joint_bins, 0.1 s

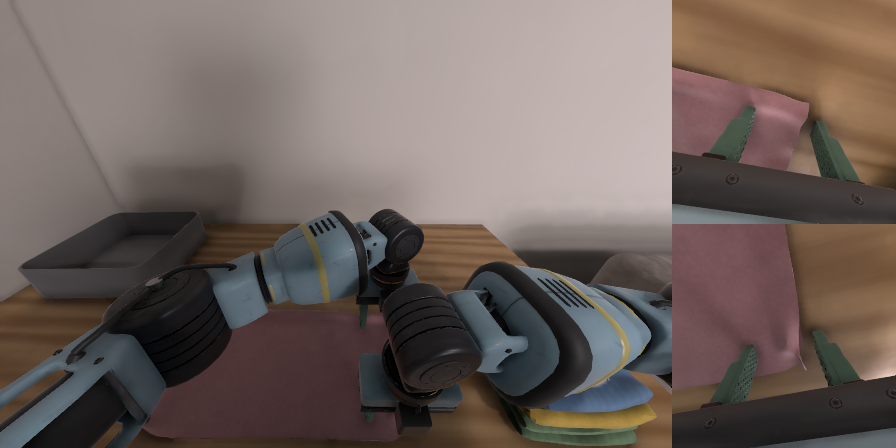R joints 119 30 -84 128 82 -95 97, 398 -85 775, 7 1 -100, -1 -100 -1, 60. L joints 119 -7 -81 62 80 -97 68, 550 -92 774, -2 1 -100, 0 -100 -1, 60. Torso joints 254. Base. Head 0 30. Camera 249 0 1179, 87 0 -50, 0 -100 0

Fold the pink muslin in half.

128 127 128 128 128 128 128 139 128 128 128 128 128 128 128 139 128 128 128 128 128 128
